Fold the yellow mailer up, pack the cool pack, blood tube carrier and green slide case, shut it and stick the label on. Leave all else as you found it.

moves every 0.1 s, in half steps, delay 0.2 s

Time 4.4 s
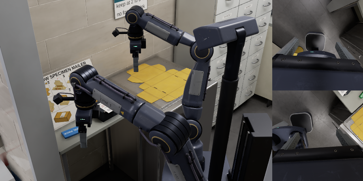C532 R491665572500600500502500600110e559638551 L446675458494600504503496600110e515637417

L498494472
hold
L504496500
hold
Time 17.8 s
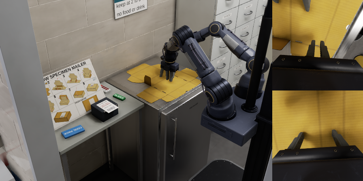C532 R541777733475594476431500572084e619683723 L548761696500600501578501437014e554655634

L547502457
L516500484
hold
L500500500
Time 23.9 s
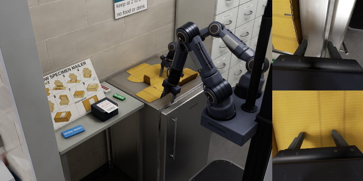C532 R541777734475594477431500573083e619683723 L537773665484597518566524429060e554648619

L489490560
L505490562
L521492558
L533494554
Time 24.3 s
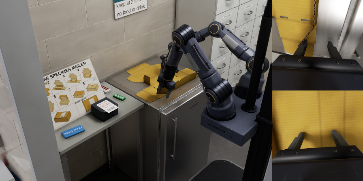C532 R541777734475594477431500573083e619683723 L532771677484597518566524429060e551651622

L543496545
L545498541500502500460
L539498541500502500460
L531498538500500500460
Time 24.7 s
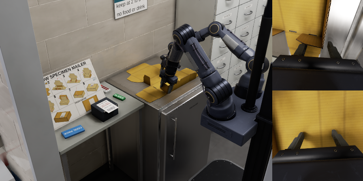C532 R541777734475594477431500573083e619683723 L539770688484597518566524429060e554652630

L530502514
L532506490500500500466
L522504484
hold
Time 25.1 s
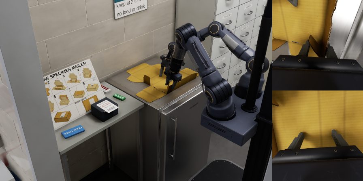C532 R541777734475594476431500573083e619683723 L546770693484597517566524429029e558652634

hold
L500500498500500500493
hold
L500500498500500500516
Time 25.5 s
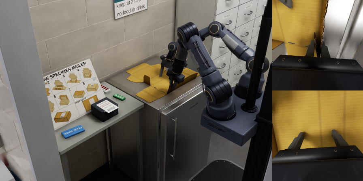C532 R541777734475594476431500573083e619683723 L548771692484597518566524429011e559652634

hold
hold
hold
L502492498500500500518
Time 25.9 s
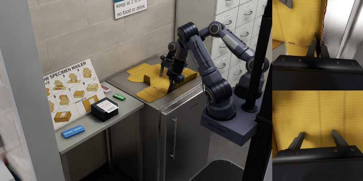C532 R541777734475594476431500573083e619683723 L548771692484597518566524429026e559652634

L508456488
R508514494 L512422486500500498540
R514482502 L498426510502502490540
R522442514500500500500 L477452542502502480500
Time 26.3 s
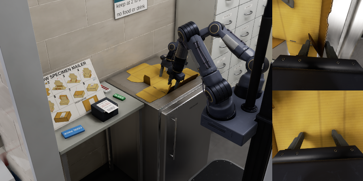C532 R541777734475594476431500573083e619683723 L549762690484597518566524429058e559648627

R522408524 L461482567502502470500
R530406522502502500476 L459502579504504466500
R552428505508502498500 L475534574504504468500
R576454489512502496500 L499562564504502470500
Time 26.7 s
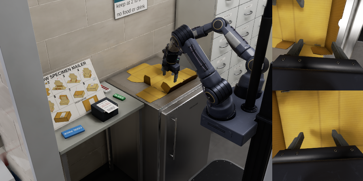C532 R546762738475594477432500573084e626674722 L542757703504598519568512428084e547656626

R590482475516502496500 L523582546504502476500
R594500467518502496500e549432461 L530588532502502484500
R593510463518502496500 L524564516502500492500
R593512461518502494500 L510534506
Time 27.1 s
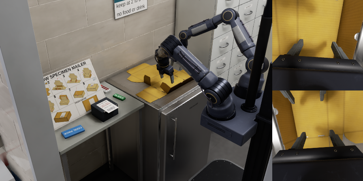C532 R564757734477597489433493574060e639657716 L544773714522595520568500426084e537673637

R597512461518502494500 L502518500
R595510463518502494500 L502516498
R595512463520502494500 L504518498
R593512463520502494500 L504524498
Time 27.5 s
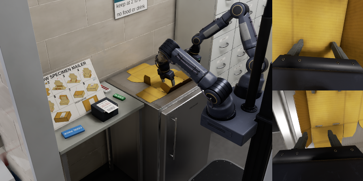C532 R584759726480598502434485574060e648646706 L545777715523595522568500427084e536676638

R594512465518502496500
R588510467516502496500 L504524498
R556506479510500496500
hold
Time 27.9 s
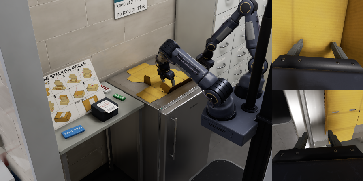C532 R604762718483597516435476572060e654639694 L545777715523595521568500427084e536677639

R502500500
hold
R500504502
R498524508
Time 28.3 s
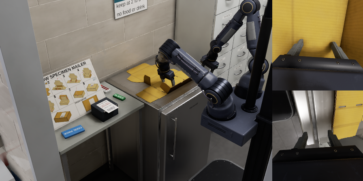C532 R606762717484597518434476571060e654638693 L545777715523595521568500427084e536677639

R496546512
R496556514
R492552516
R474526530
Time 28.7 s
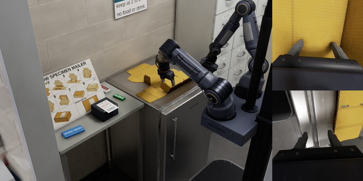C532 R606770720484597517434476571060e644642696 L545777715523595521568500427084e536677639

R457502547
R449488545
R446490535
R442492519
